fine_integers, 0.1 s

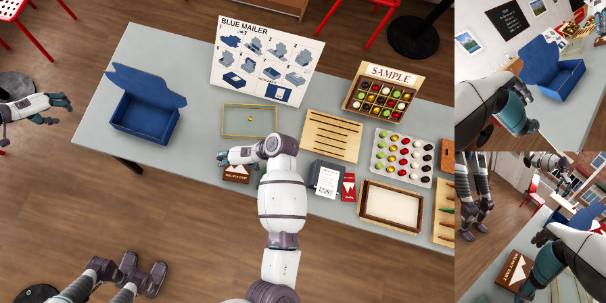R 645 -404 901, -1 0 -100, -13 99 0, 119, tips 21 -14 152, 30 130 153, 6 130 155. L 622 287 972, 23 -13 -97, -84 48 -26, 45, tips 22 -25 153, 30 -90 154, 6 -91 154. Base. Camera 377 -411 1936, 29 6 -96, 29 -96 2
64503,-40407,90140,2060,-31282,54,11900,2141,-1411,15174,2953,12985,15346,573,13015,15455,62209,28750,97159,-14960,25876,-3396,4517,2162,-2504,15308,3004,-9026,15413,590,-9096,15429,0,0,0

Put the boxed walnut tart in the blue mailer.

64691,-40350,86940,2058,-31261,49,11900,2137,-1375,15196,2948,13011,15365,574,13009,15462,62232,28731,97087,-14965,25882,-3388,4493,2175,-2481,15310,3005,-8986,15404,591,-9099,15425,-8,9,2
